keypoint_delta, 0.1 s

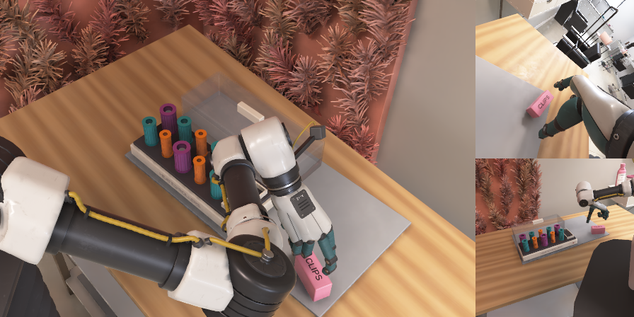R 130 942 614, 0 100 0, 63 0 -77, 96, tips 15 -11 123, 24 103 125, 6 105 125, -10 40 66, -21 39 60. Base. Camera 1875, 0 75 66, 100 -1 0

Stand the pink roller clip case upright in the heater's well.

R513518487513500511484500490t500500500i500501499m500500500r500500500l500500500 B500500500
